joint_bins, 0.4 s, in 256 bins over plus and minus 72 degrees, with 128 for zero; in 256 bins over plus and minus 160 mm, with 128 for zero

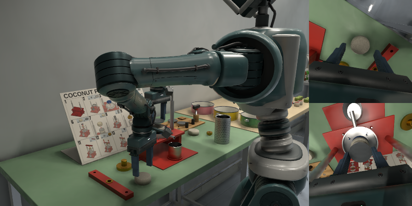R joints 85 29 -94 106 -97 85 -83, 416 -77 148, 1 0 -100, 35 94 0, 56. L joints 91 44 -122 119 -105 62 -107, 355 177 55, 0 0 -100, 9 100 0, 75. Torso joints 435. Base. Camera -38 929 485, 41 -88 -24, -91 -42 0

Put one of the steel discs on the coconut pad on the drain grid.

127 128 127 128 126 127 129 123 128 128 128 128 128 128 128 173 128 128 128 128
